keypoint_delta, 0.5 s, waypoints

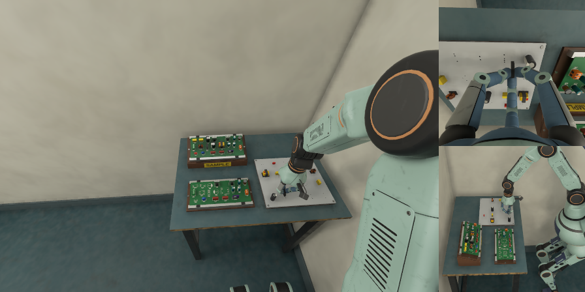R 260 628 353, 0 100 0, -91 0 42, 3, tips 0 -8 146, 10 6 146, -8 5 146. Base. Camera 685, 0 73 69, 100 0 0

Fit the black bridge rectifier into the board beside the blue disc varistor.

R308486513497499496506500492t500509495i489492493m508495495 B500500500
